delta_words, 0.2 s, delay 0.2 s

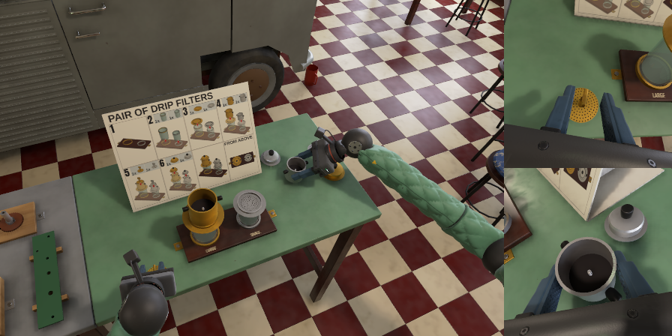R 188 898 732, -77 64 3, 5 0 100, 60. L -197 851 363, -16 70 70, 98 0 22, 33. Base. Camera 945, 4 78 63, 100 -5 0

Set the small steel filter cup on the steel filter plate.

R left 31 up 58 near 35 cw 2 tipright 1 close 8 L right 0 B500500500
